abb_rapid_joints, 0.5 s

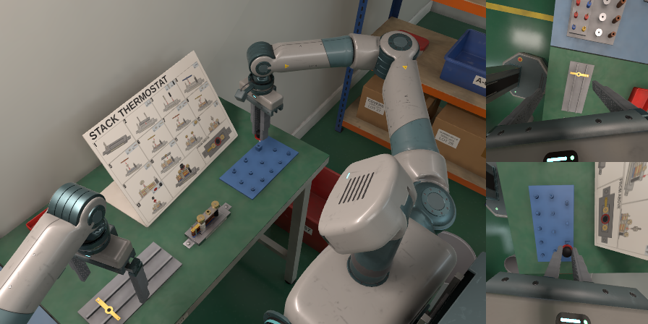R joints 109 50 -103 103 -78 88 -36, 593 -299 77, 0 0 -100, 100 -4 0, 23. L joints 118 61 -91 128 116 -99 5, 425 298 171, 0 0 -100, 90 43 0, 128. Torso joints 554. Base. Camera -79 407 1026, 49 -46 -74, -69 -72 -1
T_ROB_R: MoveAbsJ [108.9,49.5,-103.4,103.3,-78.0,88.5,-35.7], vmax, fine, tool0;
T_ROB_R: g_MoveTo 22.9;
T_ROB_L: MoveAbsJ [118.4,60.7,-91.3,128.5,115.8,-99.4,5.4], vmax, fine, tool0;
T_ROB_L: g_MoveTo 128.0;
Set_torso [554.1];
Set_base [0.0,0.0,0.0];

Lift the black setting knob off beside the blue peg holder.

T_ROB_R: MoveAbsJ [107.0,49.3,-103.8,104.0,-79.6,86.6,-34.8], vmax, fine, tool0;
T_ROB_R: g_MoveTo 12.5;
